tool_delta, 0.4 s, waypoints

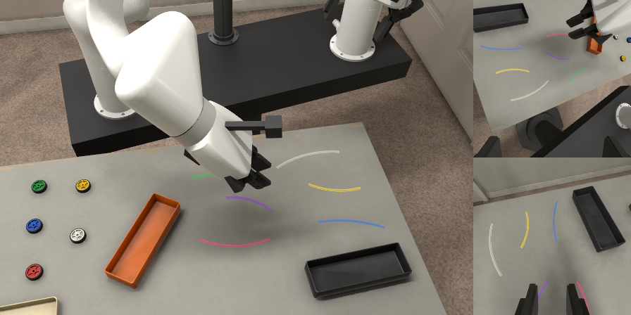R 36 619 437, 62 79 0, -6 5 -100, 28. L 203 466 637, -37 88 -30, -93 -33 18, 89. Camera 782, 0 80 60, 100 0 0

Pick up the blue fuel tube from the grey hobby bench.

R552503654502512491500 L500500500
